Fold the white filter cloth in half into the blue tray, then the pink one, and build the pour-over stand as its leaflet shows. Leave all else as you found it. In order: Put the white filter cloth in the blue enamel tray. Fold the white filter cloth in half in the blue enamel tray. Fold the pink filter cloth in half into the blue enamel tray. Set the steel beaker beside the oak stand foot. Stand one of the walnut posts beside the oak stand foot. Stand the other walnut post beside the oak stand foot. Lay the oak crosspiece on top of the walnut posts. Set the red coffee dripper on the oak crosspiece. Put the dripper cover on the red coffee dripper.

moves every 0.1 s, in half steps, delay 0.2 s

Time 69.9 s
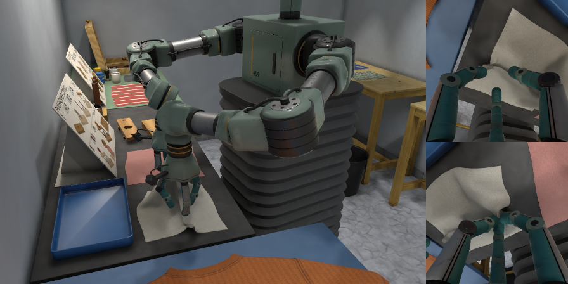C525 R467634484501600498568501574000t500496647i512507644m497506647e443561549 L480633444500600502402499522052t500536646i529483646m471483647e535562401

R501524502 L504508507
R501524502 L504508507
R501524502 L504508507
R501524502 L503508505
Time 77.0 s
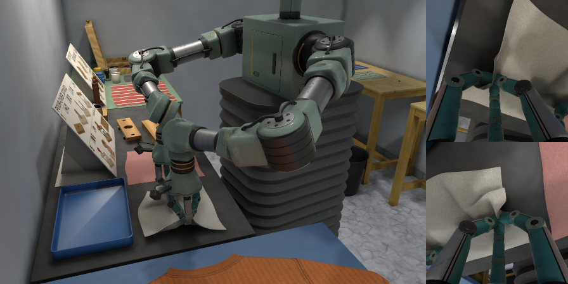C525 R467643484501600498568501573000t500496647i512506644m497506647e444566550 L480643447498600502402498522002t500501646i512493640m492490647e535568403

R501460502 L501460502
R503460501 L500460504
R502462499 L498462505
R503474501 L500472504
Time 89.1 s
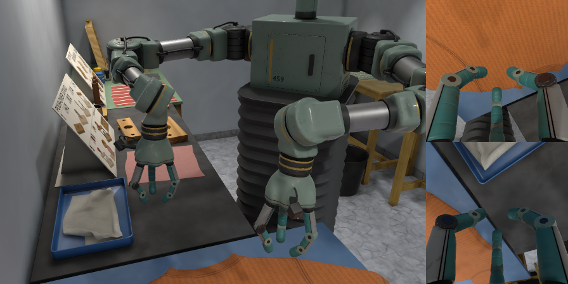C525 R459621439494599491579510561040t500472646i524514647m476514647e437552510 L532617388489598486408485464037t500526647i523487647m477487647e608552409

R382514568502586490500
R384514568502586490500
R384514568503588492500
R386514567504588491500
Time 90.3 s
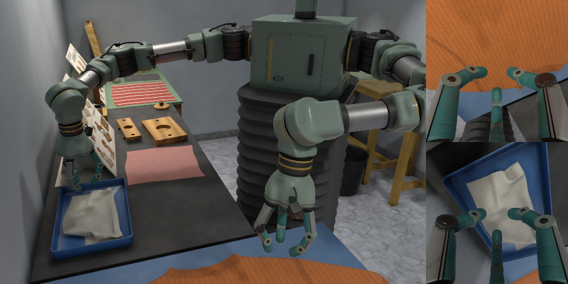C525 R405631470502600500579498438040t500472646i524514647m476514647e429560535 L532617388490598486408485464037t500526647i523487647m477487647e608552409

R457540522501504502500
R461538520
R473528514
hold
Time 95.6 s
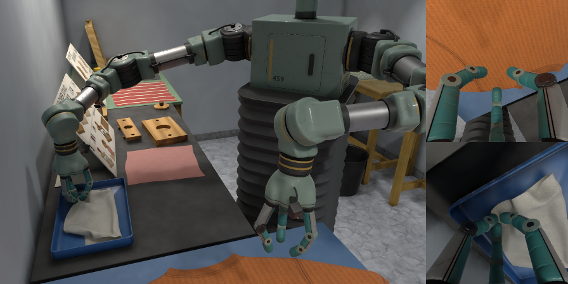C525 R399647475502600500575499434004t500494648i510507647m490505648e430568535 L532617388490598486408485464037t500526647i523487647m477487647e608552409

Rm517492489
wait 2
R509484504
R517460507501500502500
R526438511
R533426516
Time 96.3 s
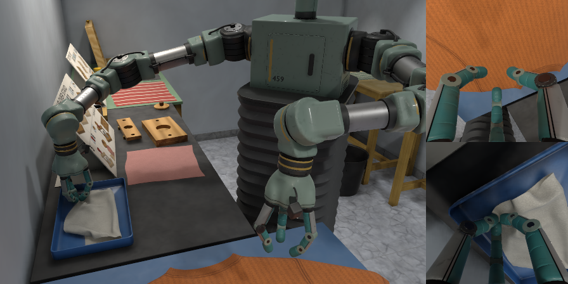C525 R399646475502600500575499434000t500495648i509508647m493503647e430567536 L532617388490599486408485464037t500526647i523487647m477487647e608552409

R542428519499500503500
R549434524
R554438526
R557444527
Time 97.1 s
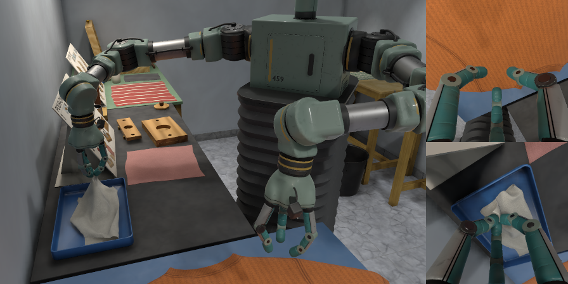C525 R413627482500600500575500434000t500495648i509508647m493503647e427557552 L532617388490599486408485464037t500526647i523487647m477487647e608552409

R571486537
R570490538
R553494529
hold
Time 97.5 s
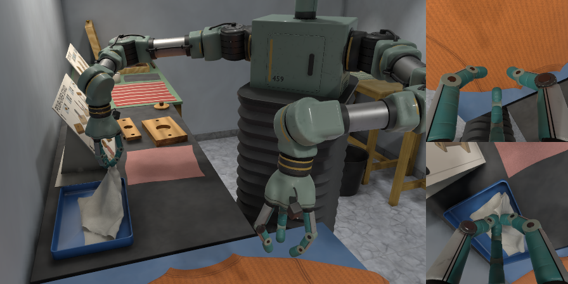C525 R424624487500600500575500434000t500495648i508508647m493503647e427556559 L532617388490599486408485464037t500526647i523487647m477487647e608552409

R513496507i485488490
hold
hold
hold
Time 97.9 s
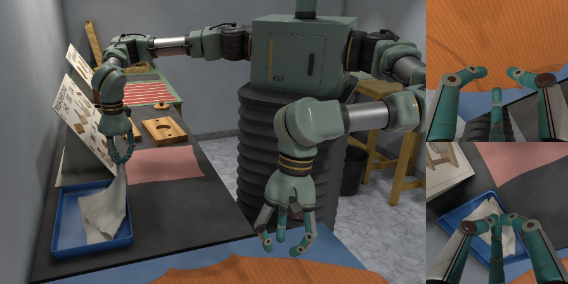C525 R429624490500600500575500434000t500495648i508508647m494503647e428556560 L532617388490599486408485464037t500526647i523487647m477487647e608552409

hold
hold
hold
hold
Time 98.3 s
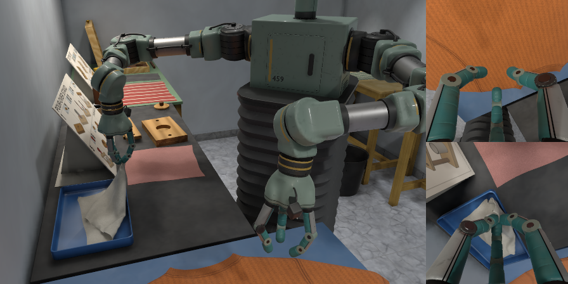C525 R429624490500600500575500434000t500495648i508508647m494503647e428556560 L532617388490599486408485464037t500526647i523487647m477487647e608552409

hold
hold
hold
hold
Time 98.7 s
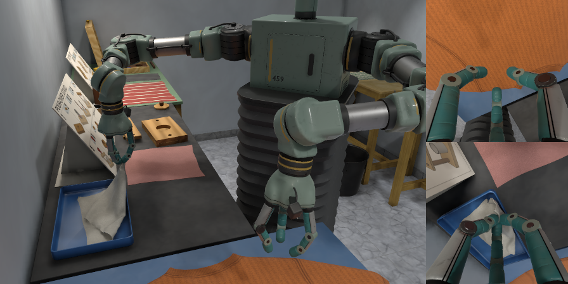C525 R429624490500600500575500434000t500495648i508508647m494503647e428556560 L532617388490599486408485464037t500526647i523487647m477487647e608552409

hold
hold
hold
hold
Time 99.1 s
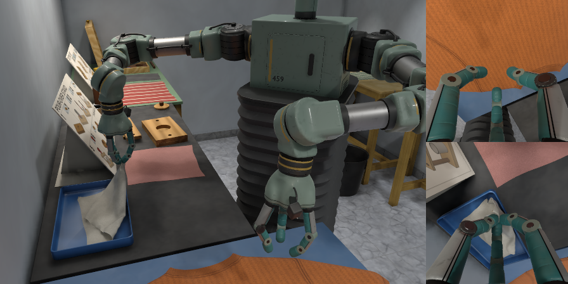C525 R429624490500600500575500434000t500495648i508508647m494503647e428556560 L532617388490599486408485464037t500526647i523487647m477487647e608552409

hold
hold
hold
hold
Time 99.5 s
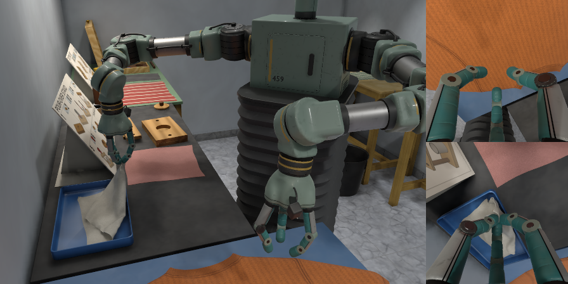C525 R429624490500600500575500434000t500495648i508508647m494504647e428556560 L532617388490599486408485464037t500526647i523487647m477487647e608552409

hold
hold
hold
hold
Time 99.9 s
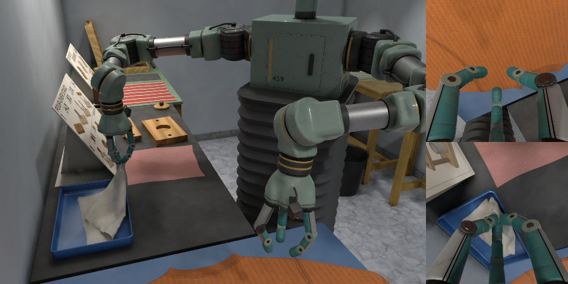C525 R429624490500600500575500434000t500495648i508508647m494504647e428556560 L532617388490599486408485464037t500526647i523487647m477487647e608552409

hold
hold
hold
hold
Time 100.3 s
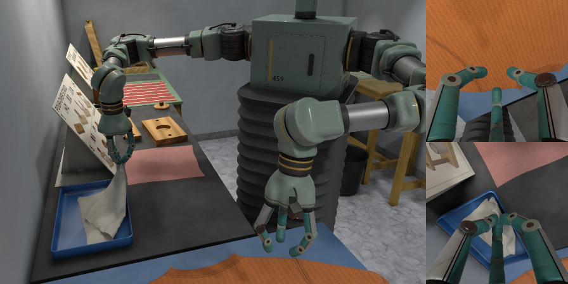C525 R429624490500600500575500434000t500495648i509507647m494504647e428556560 L532617388490599486408485464037t500526647i523487647m477487647e608552409

hold
hold
hold
hold
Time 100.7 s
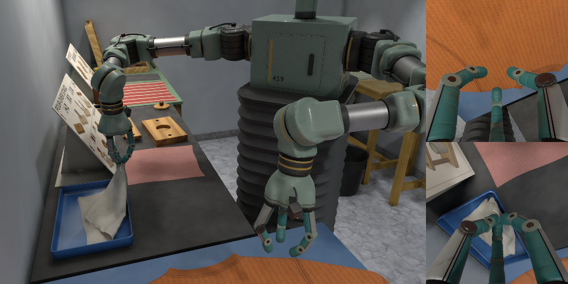C525 R429624490500600500575500434000t500495647i509507647m494504647e428556560 L532617388490599486408485464037t500526647i523487647m477487647e608552409

hold
hold
hold
hold
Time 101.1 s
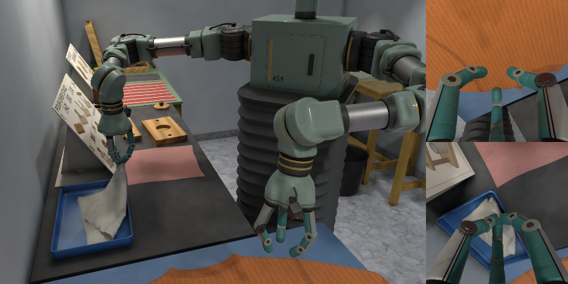C525 R429624490500600500575500434000t500495647i509507647m494504647e428556560 L532617388490599486408485464037t500526647i523487647m477487647e608552409

hold
hold
hold
hold
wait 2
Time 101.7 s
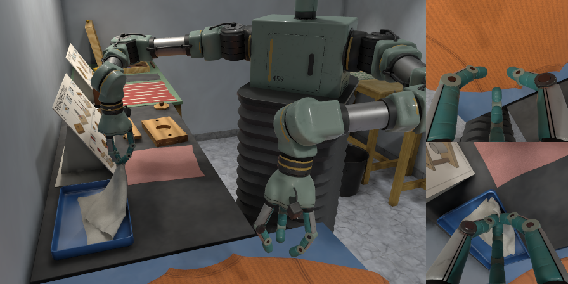C525 R429624490500600500575500434000t500495647i509507647m495505647e428556560 L532617388490599486408485464037t500526647i523487647m477487647e608552409

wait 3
R507498501
R526506502
R549514504
R567524503
R573530502
R572536503
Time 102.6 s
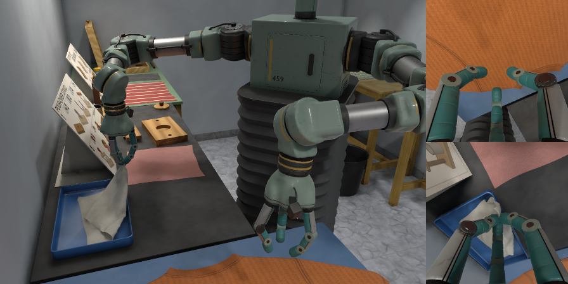C525 R433625490500600500575500434000t500495647i509507647m495505647e428557560 L532617388490599486408485464037t500526647i523487647m477487647e608552409

R569542502
R566546501
R563550503
R560550502
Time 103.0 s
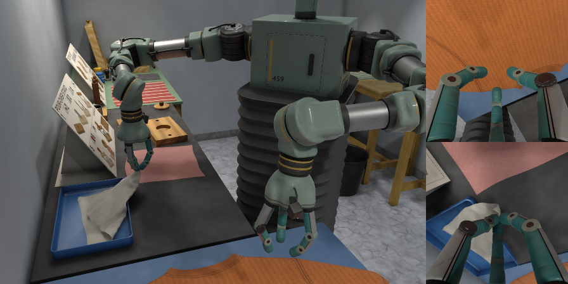C525 R445632491500600500575500434000t500495647i509507647m495505647e428561558 L532617388490599486408485464037t500526647i523487647m477487647e608552409

R556546503e503524471
R539532502e502516478
hold
hold
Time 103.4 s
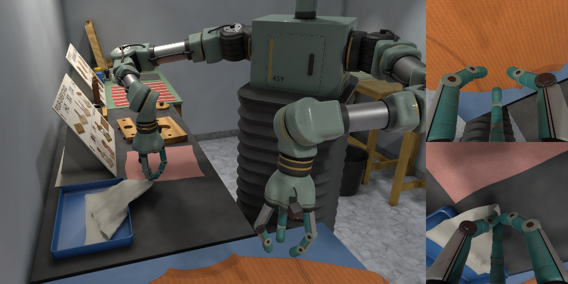C525 R454640491500600500575500434000t500495647i509507647m495505647e428565554 L532617388490599486408485464037t500526647i523487647m477487647e608552409

hold
R503496501
hold
Rt500511493i486490491m513491491
Rt500500497i495496495m502497496
Rt500487499i506502498m490504499
Rt500483500i510505500m485508501
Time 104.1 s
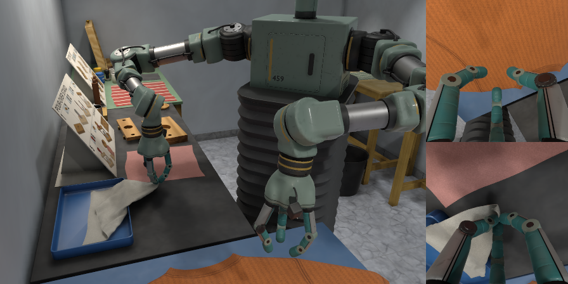C525 R455641491500600500575500434000t500495647i510507647m495504646e428566554 L532617388490599486408485464037t500526647i523487647m477487647e608552409

Rt500484501i511506501m485508502
Rt500492500i507504501m492505501
Rt500498500
hold
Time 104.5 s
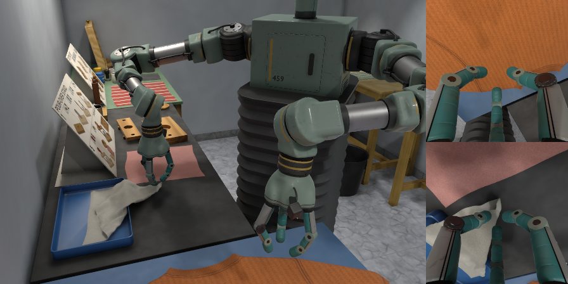C525 R455641491500600500575500434028t500477647i519511646m481511646e428566554 L532617388490599486408485464037t500526647i523487647m477487647e608552409

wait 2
R498468501500494500500t500498500i501501500m498501500
R493440499500484500500
R477422494500458500500
R460428489500432500500i501500500
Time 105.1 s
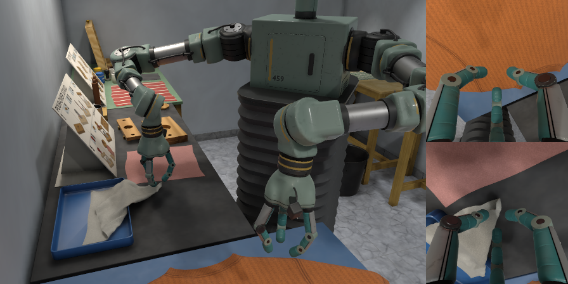C525 R455640491500600500576500435033t500476647i521512646m479512646e428564554 L532617388490599486408485464037t500526647i523487647m477487647e608552409

R448450487500410500500
R440470484500400500500
R438484485500394500500
R435490484500392500500
